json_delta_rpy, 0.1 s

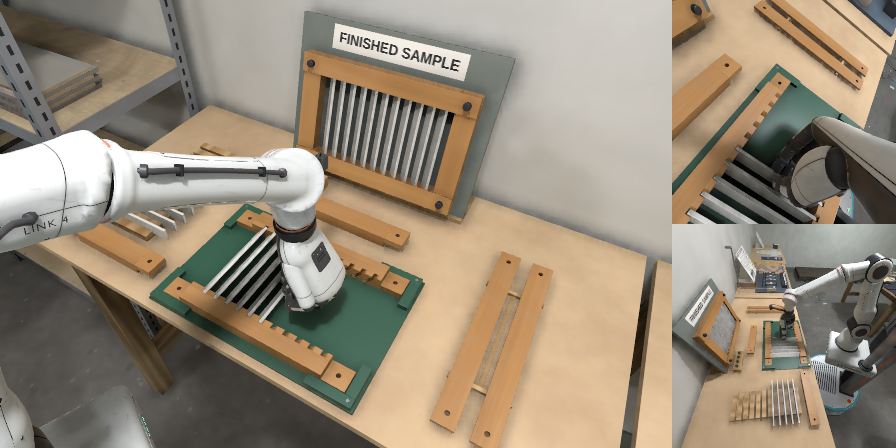R 515 164 38, -22 52 -83, 35 -75 -56, 0, tips 21 56 176, 34 77 178, 9 78 178, -15 61 79, -31 60 72. Base. Camera 283 -320 736, 40 58 -71, 82 -57 0

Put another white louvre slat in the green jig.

{"arm": {"thumb": {"thumb_x": -3.5, "thumb_y": -25.5, "thumb_z": 11.5}, "index": {"index_x": 3.0, "index_y": 13.3, "index_z": 5.5}, "middle": {"middle_x": 0.8, "middle_y": 11.2, "middle_z": 5.7}}}
